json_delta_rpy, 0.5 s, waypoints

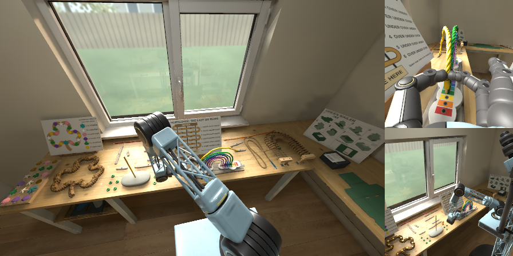R 549 34 103, 13 -99 -3, -99 -13 0, 0, tips 0 -15 158, 30 98 175, 0 8 160, -30 95 176. Base. Camera 23 188 906, 75 -14 -65, -19 -98 0

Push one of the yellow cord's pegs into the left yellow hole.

{"arm": {"position": {"x": -1.4, "y": 3.9, "z": -7.1}, "rotation": {"roll": 0.6, "pitch": 0.4, "yaw": 0.0}, "thumb": {"thumb_x": 0.0, "thumb_y": 15.6, "thumb_z": -9.8}, "index": {"index_x": 0.0, "index_y": -0.1, "index_z": 0.0}, "middle": {"middle_x": 0.0, "middle_y": -25.3, "middle_z": -17.9}, "ring": {"ring_x": 0.0, "ring_y": -0.3, "ring_z": 0.1}}, "base": {"forward": 0.1, "left": 0.0, "turn_left": 0.0}}
